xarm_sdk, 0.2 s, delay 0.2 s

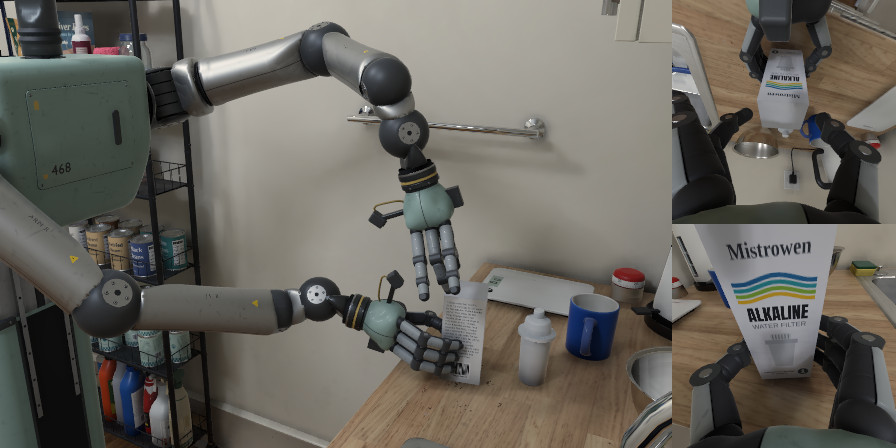R 716 202 54, 95 22 -21, 23 -97 0, 62, tips 0 -41 145, 23 38 147, 0 38 147, -23 38 147. L 706 203 180, 35 6 -93, -21 98 -1, 74, tips 0 47 145, 23 -102 130, 0 -44 147, -23 -102 130. Camera 977 -657 558, -46 83 -32, 87 49 0
right.set_servo_cartesian([715.7, 202.4, 54.5, -179.8, -77.7, 12.8])
right.set_gripper_position(415)
right.move_thumb(0.0, -41.3, 144.7)
right.move_index(23.0, 38.0, 146.6)
right.move_middle(0.0, 37.9, 146.6)
right.move_ring(-23.0, 37.8, 146.6)
left.set_servo_cartesian([705.8, 203.3, 179.6, -179.3, 20.8, -167.9])
left.set_gripper_position(497)
left.move_thumb(0.0, 46.9, 145.0)
left.move_index(23.0, -101.6, 130.2)
left.move_middle(0.0, -44.5, 146.8)
left.move_ring(-23.0, -101.6, 130.2)

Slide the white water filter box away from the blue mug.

right.set_servo_cartesian([688.5, 141.0, 57.5, -179.3, -77.8, 12.3])
right.set_gripper_position(315)
right.move_thumb(0.0, -35.9, 144.2)
right.move_index(23.0, 35.7, 145.9)
right.move_middle(0.0, 35.6, 145.9)
right.move_ring(-23.0, 35.6, 145.9)
left.set_servo_cartesian([679.1, 140.8, 183.4, -179.4, 20.9, -167.9])
left.set_gripper_position(496)
left.move_thumb(0.0, 47.6, 145.3)
left.move_index(23.0, -102.8, 129.3)
left.move_ring(-23.0, -102.8, 129.3)
